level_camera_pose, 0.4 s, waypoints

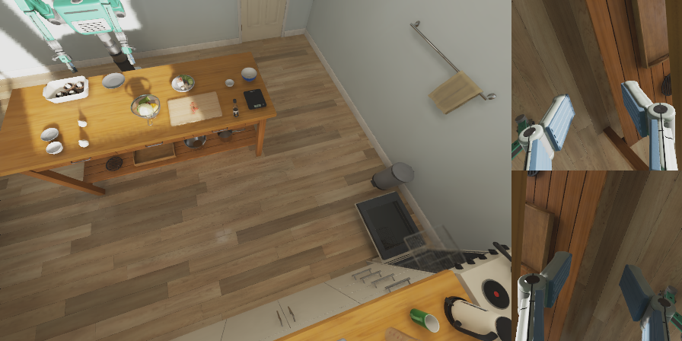R -1739 1266 1534, 16 89 -42, -32 45 83, 46. L -1219 1267 1685, 9 89 -44, 18 -45 -87, 46. Base. Camera 2128, 4 93 37, 100 -4 0
R065817634516589458468545583046 L195817671509589456518455413046 B500500500

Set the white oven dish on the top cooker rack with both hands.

R065817634516589458468545584046 B505399500
